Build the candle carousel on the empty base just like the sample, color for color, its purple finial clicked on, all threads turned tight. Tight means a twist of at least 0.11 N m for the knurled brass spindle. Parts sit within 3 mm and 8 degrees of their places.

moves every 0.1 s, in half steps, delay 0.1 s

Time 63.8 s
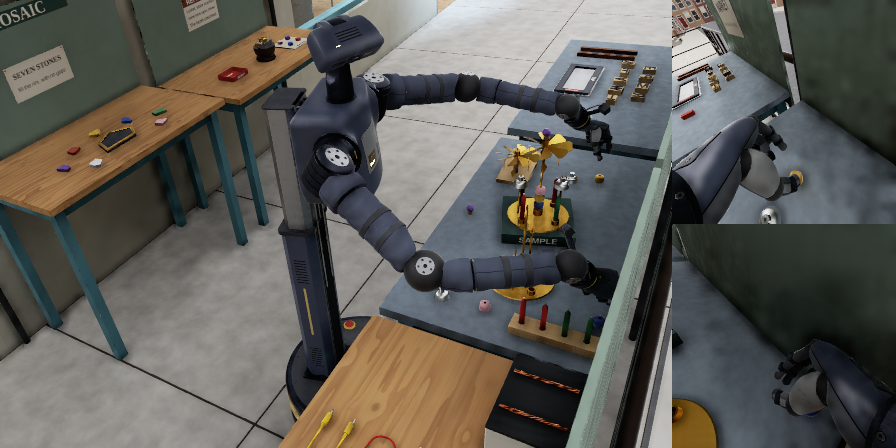C536 R628761522501590543600501496012t515533624i523561626m506560626r490540566l479539560e524718505 L684749662525593473426500433025t515481625i515426626m506456574r490460566l479461560e582697696

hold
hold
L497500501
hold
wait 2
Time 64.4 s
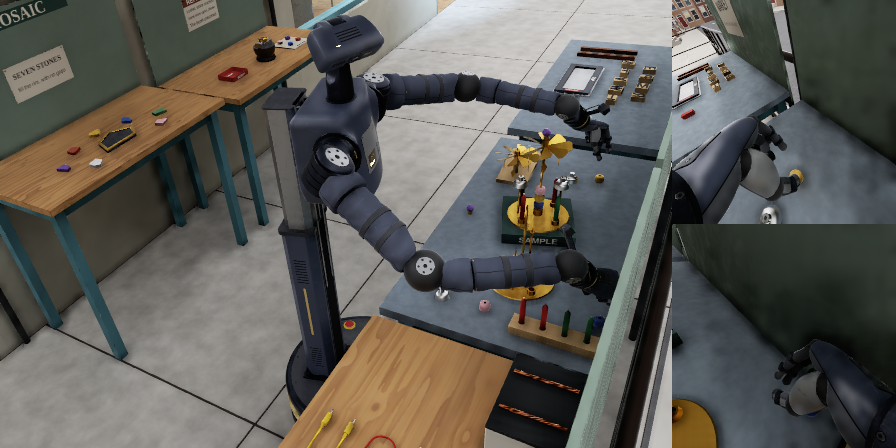C536 R628761522501590543600501496012t515533624i523561626m506560626r490540566l479539560e524718505 L684749662525593473426500433025t515481625i515426626m506456574r490460566l479461560e582697697

R497488501500502500500t500494500i500505500m500506500
R496476500500508500500t500487500i500513500m500513500
R490478498498518499500
R486488498498528499500
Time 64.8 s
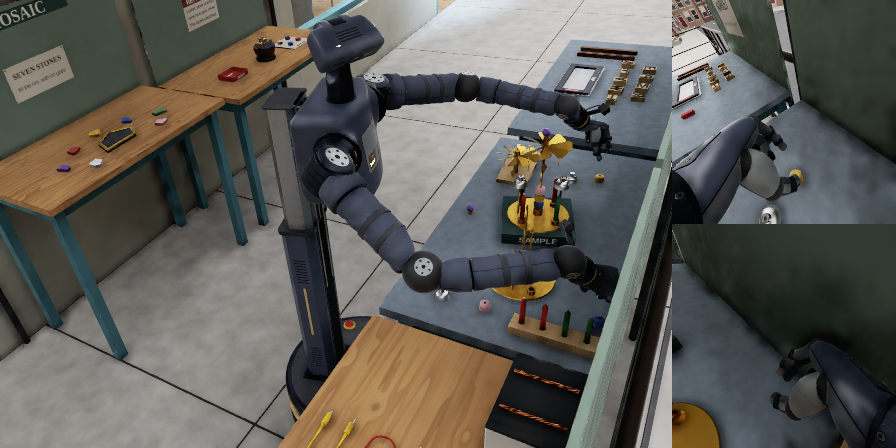C536 R628758522503590543600500492029t515525624i523569626m506569626r490540566l479539560e523718504 L684749662525593473426500433025t515481625i515426626m506456574r490460566l479461560e582697697

R486494491498542499500
R490496484497556501500
R496496480497564501500
R499496479497566501500
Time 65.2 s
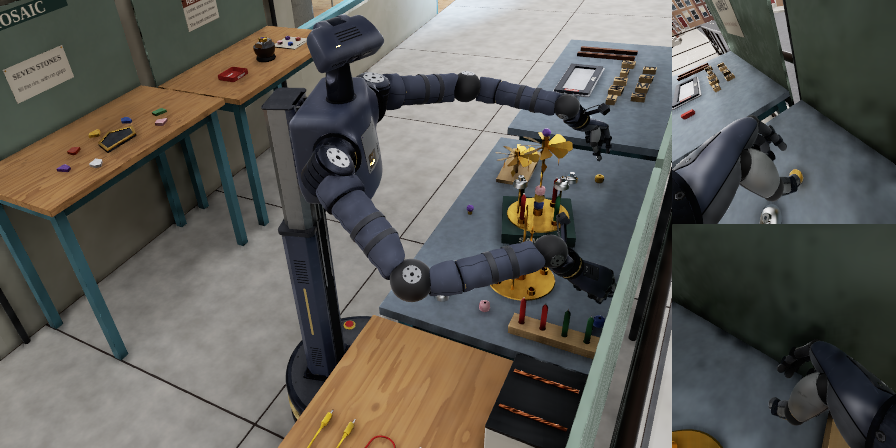C536 R625757519517591538591500459038t515520624i523574626m506573626r490540566l479539560e516719499 L684749662525593473426500433025t515481625i515426626m506456574r490460566l479461560e582697697

R499496479497566501500
R499496479499566502500e516510517
R499496479499566502500e527506524 Le501492503
R499496478499568502500e536506532
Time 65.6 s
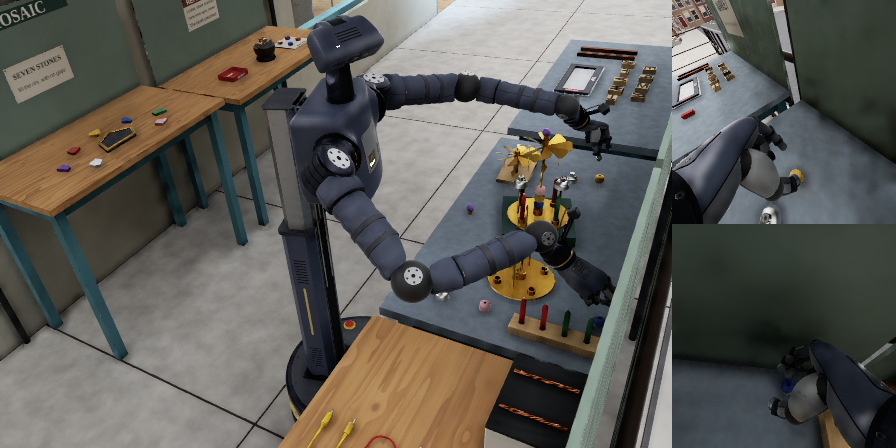C536 R626756514532592524561500421038t515520624i523574626m506573626r490540566l479539560e516722501 L684749662525593473426500433025t515481625i515426626m506456574r490460566l479461560e582697697

R500498480498568504500
R502500481498564504500
R504502482498556504500
R505506485501546503500
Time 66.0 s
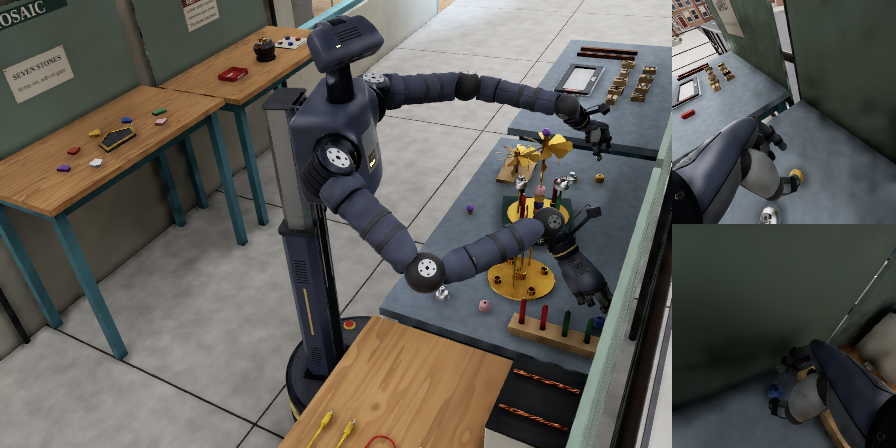C536 R626755509538592506518500402038t515520624i523574626m506573626r490540566l479539560e524723509 L684749662525593473426500433025t515481625i515426626m506456574r490460566l479461560e583696697

R505516489501528503500
R503524495499514502500
R499520497
hold
